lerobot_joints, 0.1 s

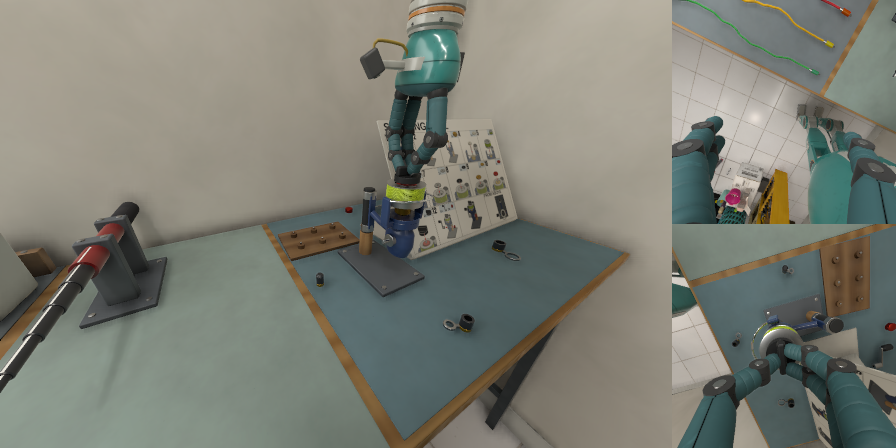R joints 71 105 -62 127 101 -80 71, 327 -382 211, 5 -3 -100, 87 -49 6, 2, tips 0 -12 145, 12 7 146, -12 8 146. L joints 58 98 -17 124 -62 108 -33, 290 342 338, 1 0 -100, 10 -100 0, 126, tips 0 75 145, 12 -74 147, -12 -74 147. Torso joints 487. Base. Head -46 26. Camera 172 -67 274, 63 -65 -43, -72 -70 0
{"right_j1.pos": 71.3, "right_j2.pos": 105.4, "right_j3.pos": -61.8, "right_j4.pos": 127.5, "right_j5.pos": 101.1, "right_j6.pos": -80.4, "right_j7.pos": 70.5, "right_grip.pos": 2, "right_thumb_x.pos": 0.0, "right_thumb_y.pos": -11.6, "right_thumb_z.pos": 144.6, "right_index_x.pos": 11.5, "right_index_y.pos": 7.5, "right_index_z.pos": 146.0, "right_middle_x.pos": -11.5, "right_middle_y.pos": 8.3, "right_middle_z.pos": 145.8, "left_j1.pos": 58.2, "left_j2.pos": 98.1, "left_j3.pos": -17.4, "left_j4.pos": 124.5, "left_j5.pos": -61.8, "left_j6.pos": 108.0, "left_j7.pos": -32.9, "left_grip.pos": 100, "left_thumb_x.pos": 0.0, "left_thumb_y.pos": 75.1, "left_thumb_z.pos": 145.4, "left_index_x.pos": 11.5, "left_index_y.pos": -74.1, "left_index_z.pos": 146.5, "left_middle_x.pos": -11.5, "left_middle_y.pos": -74.1, "left_middle_z.pos": 146.5, "t1.pos": 486.7, "forward.pos": 0.0, "left.pos": 0.0, "turn_left.pos": 0.0, "pan.pos": -45.8, "tilt.pos": 25.7}

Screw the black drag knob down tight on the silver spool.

{"right_j1.pos": 71.4, "right_j2.pos": 103.4, "right_j3.pos": -60.9, "right_j4.pos": 127.2, "right_j5.pos": 100.5, "right_j6.pos": -82.4, "right_j7.pos": 97.9, "right_grip.pos": 0, "right_thumb_x.pos": 0.0, "right_thumb_y.pos": 18.4, "right_thumb_z.pos": 125.6, "right_index_x.pos": 11.5, "right_index_y.pos": -16.7, "right_index_z.pos": 132.8, "right_middle_x.pos": -11.5, "right_middle_y.pos": -16.3, "right_middle_z.pos": 132.1, "left_j1.pos": 57.9, "left_j2.pos": 98.3, "left_j3.pos": -17.4, "left_j4.pos": 124.2, "left_j5.pos": -61.9, "left_j6.pos": 107.9, "left_j7.pos": -33.3, "left_grip.pos": 100, "left_thumb_x.pos": 0.0, "left_thumb_y.pos": 75.2, "left_thumb_z.pos": 145.4, "left_index_x.pos": 11.5, "left_index_y.pos": -74.1, "left_index_z.pos": 146.5, "left_middle_x.pos": -11.5, "left_middle_y.pos": -74.1, "left_middle_z.pos": 146.5, "t1.pos": 486.8, "forward.pos": 0.0, "left.pos": 0.0, "turn_left.pos": 0.0, "pan.pos": -45.8, "tilt.pos": 25.7}
